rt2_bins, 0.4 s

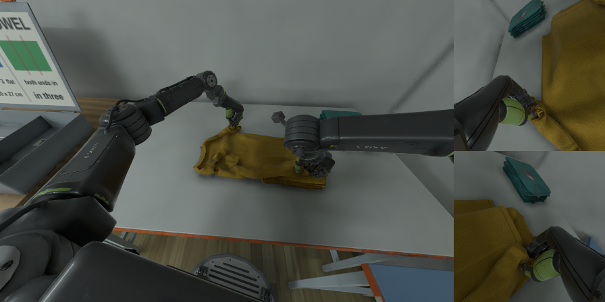R 448 -139 59, 0 -1 -100, 61 -79 1, 12, tips 14 31 125, 21 59 126, 4 56 125, -13 58 122, -28 59 109. L 641 139 40, 0 -1 -100, -50 87 -1, 0, tips 15 -40 125, 21 -52 126, 5 -51 126, -12 -47 121, -28 -49 109. Base. Camera 99 22 460, 65 18 -73, 27 -96 0

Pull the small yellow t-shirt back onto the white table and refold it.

0 128 128 128 128 128 128 255 128 131 128 128 128 128 128 124 128 128 123 128 128 123 128 128 128 128 128 128 128 255 128 128 128 128 128 128 128 128 128 128 128 128 128 128 128 128 128 128
